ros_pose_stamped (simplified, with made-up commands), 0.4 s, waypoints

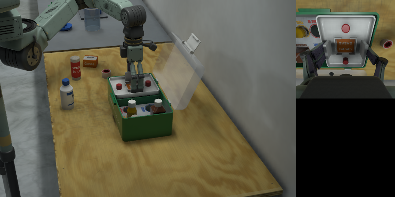R 584 -176 114, 0 -1 -100, 22 98 -1, 107. Base. Camera -32 -1453 883, 40 76 -51, 89 -46 2
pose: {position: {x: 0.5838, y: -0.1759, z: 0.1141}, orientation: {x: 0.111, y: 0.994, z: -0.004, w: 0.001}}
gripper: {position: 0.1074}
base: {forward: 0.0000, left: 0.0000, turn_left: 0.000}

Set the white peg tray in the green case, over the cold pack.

pose: {position: {x: 0.5837, y: -0.1759, z: 0.1040}, orientation: {x: 0.111, y: 0.994, z: -0.004, w: 0.001}}
gripper: {position: 0.1040}
base: {forward: -0.0002, left: 0.0001, turn_left: 0.000}
